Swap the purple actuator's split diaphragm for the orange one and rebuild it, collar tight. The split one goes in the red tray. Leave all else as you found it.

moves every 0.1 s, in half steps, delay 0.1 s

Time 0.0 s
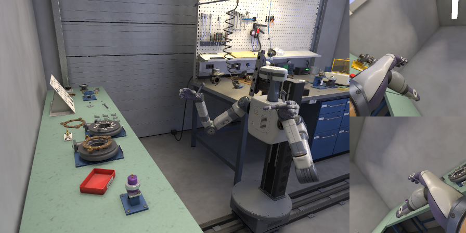C521 R527601627511488401409459495096t515488623i521606624m504606625r487607622l472604602e575691699 L610577491412484454452542577096t515512623i521394624m504394625r487393622l472396602e669669505

hold
R500496500 L500496500
R500488500e500488500 L500488500e500488500
R500476500e502474501 L500476500e502476501
R500464500e502464501 L500464500e502464501
R500454500e497456501 L500454500e498456499
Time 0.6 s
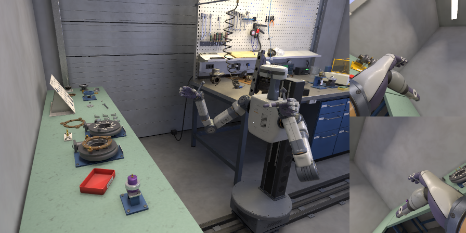C521 R527597627511488401409459495096t515488623i521606624m504606625r487607622l472604602e575688699 L610573491413484454452542577096t515512623i521394624m504394625r487393622l472396602e669666505

R500446500e491450499 L500446500e492448497
R500452500e494454498 L500452500e494452498
R500462500e500460500 L500462500e500460500
R500462500e502462501 L500464500e502462501
R500460500e500460500 L502458501e500460500
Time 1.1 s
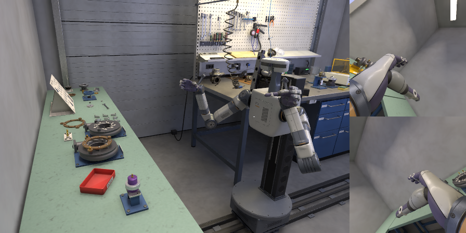C521 R527585627511488401409459495096t515488623i521606624m504606625r487607622l472604602e574676699 L610561491412484454452542577096t515512623i521394624m504394625r487393622l472396602e668654505

R500460500e501460498 L502460501e500460500
R500462500e503462499 L500462500e502462501
R500460500e502460501 L498460499e502460501
R502456501e500456500 L500456500e498456499
R500458500e500458500 L500458500e500458500
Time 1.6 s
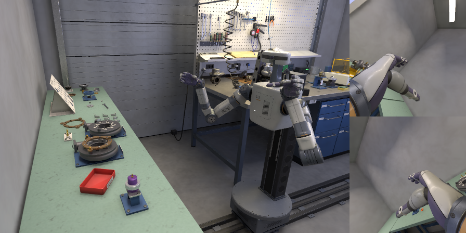C521 R527572627511488401409459495096t515488623i521606624m504606625r487607622l472604602e574663699 L610548491413484454452542577096t515512623i521394624m504394625r487393622l472396602e668641505

R500458500e500458500 L500460500e500458500
R500460500e500460500 L500460500e500460500
R500462500e500462500 L500460500e500460500
R500462500e502462501 L500462500e500462500
R500468500e504466501 L500468500e506468502
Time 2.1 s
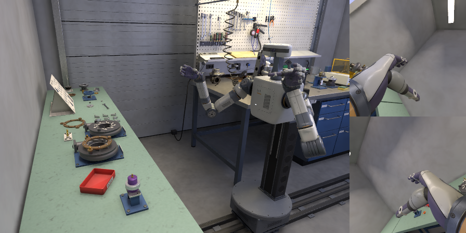C521 R527561627511488401409459495096t515488623i521606624m504606625r487607622l472604602e574652699 L610537491412484454452542577096t515512623i521394624m504394625r487393622l472396602e668630505

R500478500e509474501 L500478500e508476503
hold
hold
hold
hold
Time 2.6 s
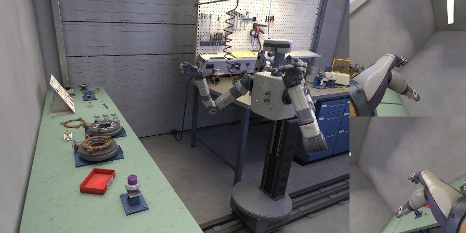C521 R527559627511488401409459495096t515488623i521606624m504606625r487607622l472604602e575649699 L610535491412484454452542577096t515512623i521394624m504394625r487393622l472396602e669627505

hold
hold
B504500500
B511500500
B519500500
B527500501
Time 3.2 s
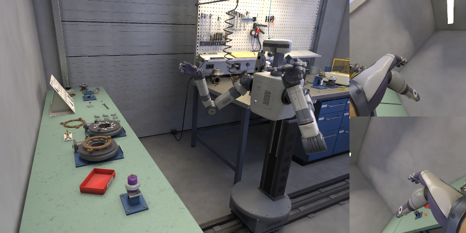C521 R525558626511488401409459495096t515488623i521606624m504606625r487607622l472604602e573649698 L608534490413484454452542577096t515512623i521394624m504394625r487393622l472396602e667627504

B534499501
B541499501
B547500500
B553499500
B557499501
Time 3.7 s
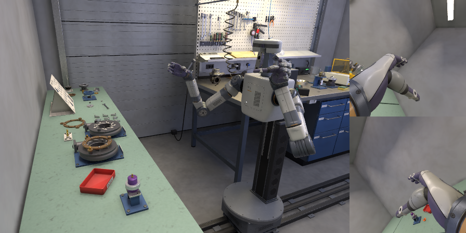C521 R502558615511488401409459495096t515488623i521606624m504606625r487607622l472604602e549649688 L585535480413484454452542577096t515512623i521394624m504394625r487393622l472396602e644627494

B561500502
B565499501
B568498501
B569499501
B570499501
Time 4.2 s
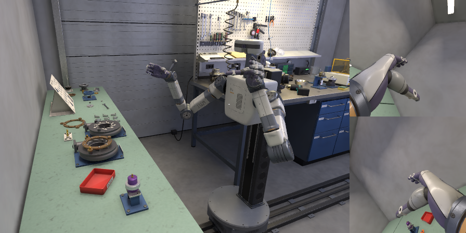C521 R473558602512488401409459494096t515488623i521606624m504606625r487607622l472604602e523649676 L556535466413484454452542577096t515512623i521394624m504394625r487393622l472396602e618627482

B570499501
B569499501
B567498501
B564499501
B561499501
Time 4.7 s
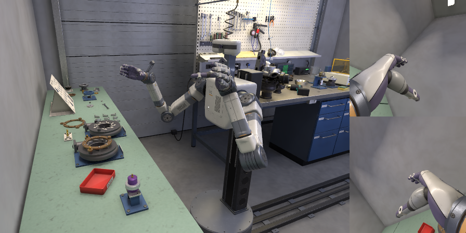C521 R434559584512488401409459494096t515488623i521606624m504606625r487607622l472604602e482649656 L518535449413484453451542577096t515512623i521394624m504394625r487393622l472396602e577627463

B556498501
B552499501
B547500501
B540499501
B533499501
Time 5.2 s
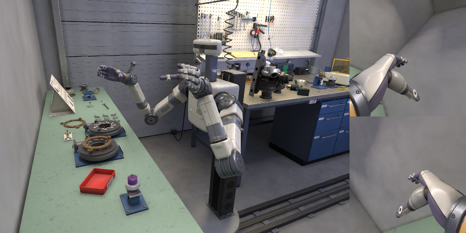C521 R411559572512488401409459494096t515488623i521606624m504606625r487607622l472604602e460649646 L495535437413484453451542576096t515512623i521394624m504394625r487393622l472396602e557627453

B526499500
B518499500
B510500500
hold
hold
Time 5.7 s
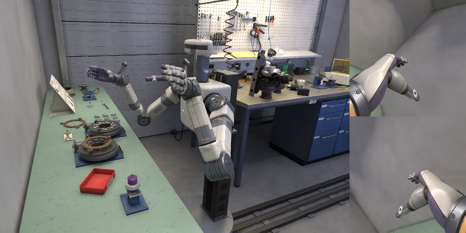C521 R401559568512488402409459493096t515488623i521606624m504606625r487607622l472604602e448649641 L486535433413484453451542576096t515512623i521394624m504394625r487393622l472396602e545627448

hold
hold
hold
hold
hold
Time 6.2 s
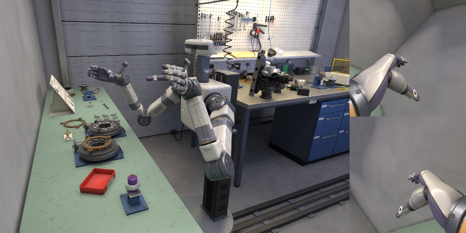C521 R402559568512488401409459494096t515488623i521606624m504606625r487607622l472604602e448649641 L486535433413484453451542576096t515512623i521394624m504394625r487393622l472396602e545627448

hold
hold
Ri499500500m500490500r500497501
Ri497500500m500466493r500476499l501488505
Ri495500500m501446471r501442481l504457504
Ri495500500m502453457r502442455l507438480
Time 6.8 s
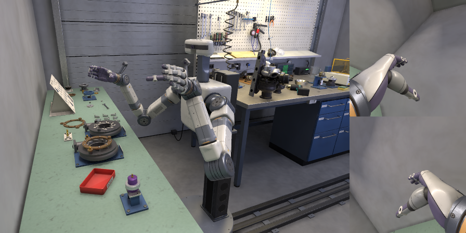C521 R402558568512488402409459494090t515488623i519606624m504580621r487588622l473595606e448649641 L486535433413484453451542576096t515512623i521394624m504394625r487393622l472396602e545627448

Rm501476463r502465452l505453456
Rr501491470l502481458
Rm501498493r501499490l501499480
Rm501499495l500501493
Rr500500498l500501497
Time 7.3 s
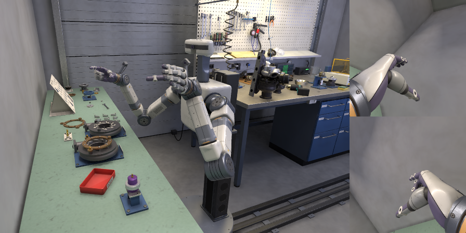C521 R402558568512488402409459494072t515488623i515605624m506543577r490539571l479539563e448649641 L486535433413484453451542576096t515512623i521394624m504394625r487393622l472396602e545627448

Rm500500498r500501496l500500497
Rt500501501i500498501r500501496 Lt500499500i500501500m500501500r500501500l500501500
R506508492504500501500t500512502i500483502 L497508501498504496500t500495501i500503501r500505500l500503502
R514522476511500498500t500512501 L494518501495508489500t500476504i500513503m500509500
R524536458518500498500t500513501i500488500 L493530503491512484500t500491502i500506501m500502500
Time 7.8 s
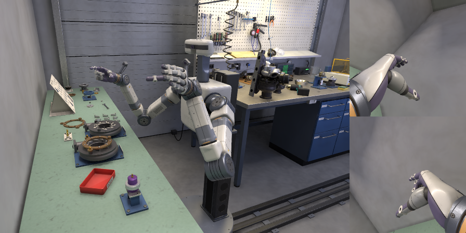C521 R402559568512489401409459493066t515491624i515599625m506543574r490540566l478539559e448649641 L486535434412485454452543577096t515510624i521396625m504394625r487395622l472397603e546627448

R534546443526498498500i500491499 L491538503488518479500t500504499i500499500m500502500
R539554437529498496500i500489500 L488544504485522475500
R541556434531498497500t500503498i500488500e495498487 L487546505485522473500e582514508
R542558432533498498500t500507499i500493500e493496478 L487548505485522473500e581508510
R543558430533498498500t500510500i500495500 L487548505485522473500
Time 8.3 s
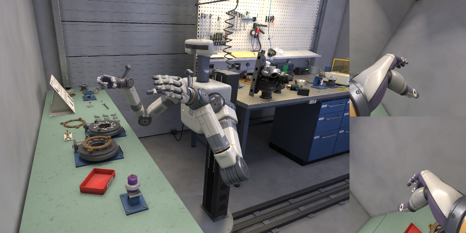C521 R411573553514512402408464483041t515505625i515578626m506543574r490540566l478539559e448649640 L483546435405499470476559577093t515507624i521399626m504399625r487398622l472399604e563632450

R542558432531498497500t500511500i500496500 L485546504485522473500
R541560431532498496500t500511500i500497500 L485546504487522474500
R542560429534498497500t500504499i501493499e484488457 L484546506487524474500
R542558429533498498500t501518496i502479494m500500497r500500497l501501498e485488448 L484546506485524473500
R542558429531498497500t500505499i500495499m500500499r500500499l501500500e487486445 L485546504485522473500
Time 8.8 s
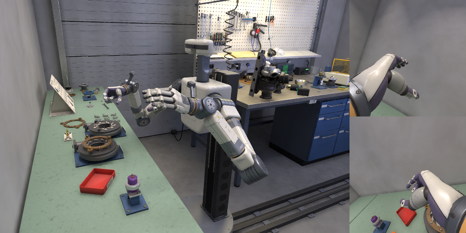C521 R423590534516540410408474472022t515519624i515571625m506543574r490540566l478539559e445646632 L478560438403521489508572569094t515507624i521399626m504399625r487398622l472399604e581631452

R542560429531500497500t499499501i499509502m500500501r500500501l500500501e489484442 L484548506485522473500
R541560431533500498500t499493502i499513503e492482438 L483546507485522473500
R542558429534498497500e493482432 L484546506485522473500
R540558428532498496500e492476434 L482548505485522473500
R543560427531498497500e480456448 L481548506485522473500
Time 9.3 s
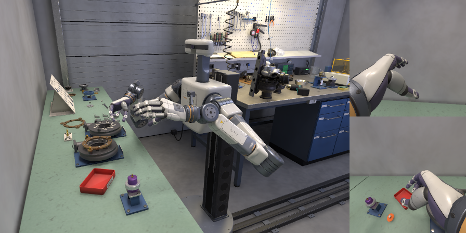C521 R434607515518565426408486465020t515522624i515571625m506543574r490540566l478539560e442642615 L474573440411545504540574553094t515507624i521399626m504399625r487398622l472399604e593620452

R541558431531498497500e471438458 L483546507485524473500
R536554437528498498500e474434457 L483546507485524473500
R528544449523498499500e480442462 L482548509485522473500
R521532463517500500500e486452471 L482548509485522473500
R512516479510500500500e491468482 L480548508485522473500
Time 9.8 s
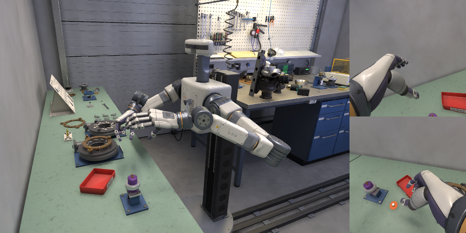C521 R445624498521582447408498461021t515521624i515571625m506543574r490540566l478539560e436626601 L469589442430570514570565529094t515507624i521399626m504399625r487398622l472399604e595604449

R505506493e496486492 L480548508485522473500
L482548509485522473500
L482546509485522473500
L479548510485522473500
L479548510484522474500
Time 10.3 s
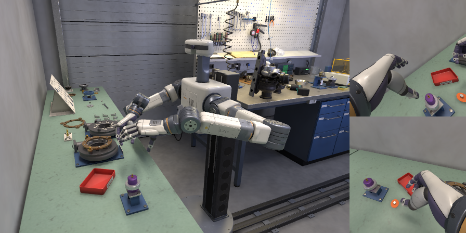C521 R446625496521584450408499461021t515521624i515571625m506543574r490540566l478539560e435624601 L465602445453587515588547504094t515507624i521399626m504399625r487398622l472399604e588582446

L479548510487522474500
L480548511485524473500
L482550509485524473500
L485550507485522473500
L489550505485520475500
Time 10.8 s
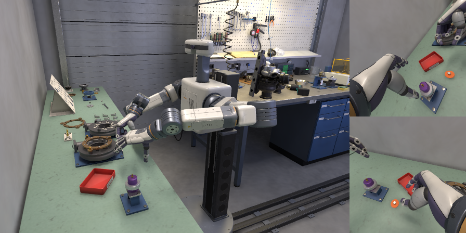C521 R446625496521584450408499461021t515521624i515571625m506543574r490540566l478539560e435624601 L461616447480598510595522479094t515507624i521399626m504399625r487398622l472399604e572566445

L492548504485520475500
L496540502488518479500
L497528501491512484500
L500516500496506492500
L500506500
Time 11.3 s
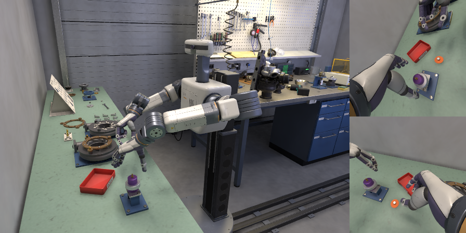C521 R446625496521584450408499461021t515521624i515571625m506543574r490540566l478539560e435624601 L460627447500600501593501463094t515507624i521399626m504399625r487398622l472399604e561562445

hold
hold
hold
hold
Le505518493
Le508532488
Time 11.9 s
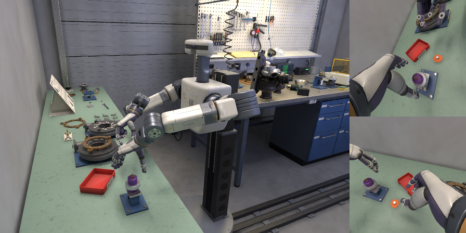C521 R446625496521584450408499461021t515521624i515571625m506543574r490540566l478539560e435624601 L460627447500600500593500463094t515507624i521399626m504399625r487398622l472399604e561563445

Le508534488
L500502500t500496500m500503500r500504500l500503501e504530491
R500500500 L500524500t500487500i500509500m500512500r500512500l501509504e500526493
L499552502t500487500m500512500r500512500l500507503e493516495
L499566502t500488500i500509499m500512500r500512500l500508503
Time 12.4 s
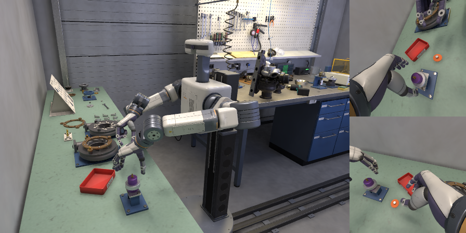C521 R446625496521584450408499461021t515521624i515571625m506543574r490540566l478539560e435624601 L460633447500600500593500463073t515496624i521407626m504409625r488409622l472406607e561571443

L499568502t500487500i500508499m500512500r500512500l500517502
L500558500t500487500i500510500m500512500r500512500
L500542500t500496500i500512500m500506500r500505500l500505500
L500528500t500503500i500511500m500505500r500505500l500502500
R498502499501500498500 L500528500t500493500i500500499m500501500r500502500l501500500
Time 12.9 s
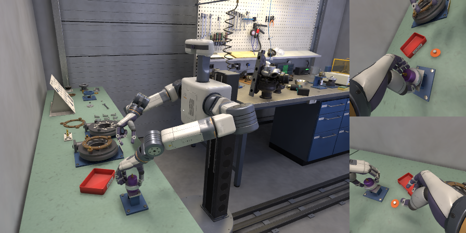C521 R446625496521584449408499461021t515521624i515571625m506543574r490540566l478539560e435624601 L460645448499600500593501463054t514489624i521420626m504421626r488422622l472421609e559574442

Lt502489499l500501500
Lt502486499m500502499
Lt501486498i500502500
Li500504500m500504499
L499502502t501486498i500506500m500505499
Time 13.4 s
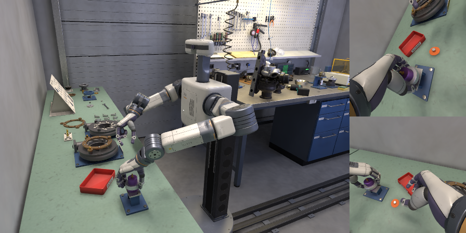C521 R446625496521584450408500461021t515521624i515571625m506543574r490540566l478539560e436624600 L460647447500600500593500463053t515487624i521418625m504420625r488424622l472422609e559574442

Lt502485498
Lt502484498i499506500m501506499
Lt502483498
Lt502482498i499507500
Lt502480498i500508500m500507499
hold
Lt502478497i500509500
L499502502500492500500t502477496i499510499m501508498
L499502502500480500500t503476495
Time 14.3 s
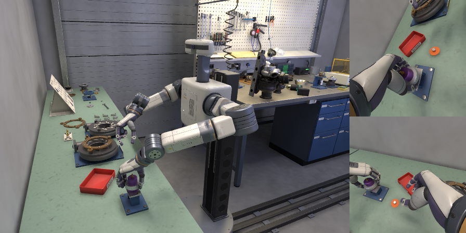C521 R446625496521584450408500461021t515521624i515571625m506543574r490540566l478539560e435624600 L460647447500600500594500465052t514486624i521418626m504420625r488424622l472422609e559574442

L497502501500464500500
L497502501500448500500t506474495i499511499m500509498
L497502501500444500500t508473495i499512499
L497500501500448500500t510471494m499510498
L497500501500450500500
